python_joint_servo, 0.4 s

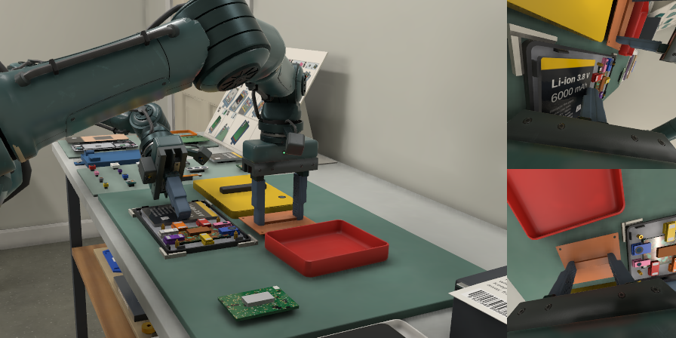R joints 110 -1 -121 62 -57 74 -37, 533 15 35, 0 0 -100, -100 0 0, 59. L joints 83 63 -96 116 -50 40 -153, 398 93 35, 2 -84 -54, -2 -54 84, 0. Torso joints 245. Base. Camera 118 -780 341, 41 88 -25, 91 -42 2
right.servo_j([1.913, -0.017, -2.110, 1.086, -0.996, 1.294, -0.646])
right.gripper.move(0.059)
left.servo_j([1.442, 1.101, -1.667, 2.030, -0.865, 0.693, -2.678])
left.gripper.move(0.000)
torso.move(0.245)
base.move(0.000, 0.000, 0.000)

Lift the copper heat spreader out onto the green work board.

right.servo_j([1.895, -0.021, -2.115, 1.079, -1.007, 1.281, -0.646])
right.gripper.move(0.049)
left.servo_j([1.440, 1.082, -1.706, 2.023, -0.913, 0.693, -2.646])
torso.move(0.244)
